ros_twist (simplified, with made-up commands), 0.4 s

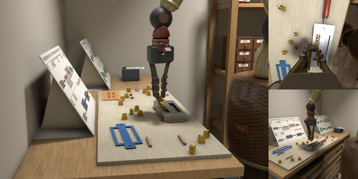R 466 -179 935, 0 -1 -100, -97 25 0, 14. Base. Camera 1088 714 1197, -48 -85 -22, -87 50 -1

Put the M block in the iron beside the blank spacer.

twist: {linear: {x: -0.010, y: 0.048, z: -0.019}, angular: {x: 0.01, y: 0.02, z: -0.25}}
gripper: {position: 0.010}
cmd_vel: {linear: {x: 0.000, y: 0.000}, angular: {z: 0.000}}
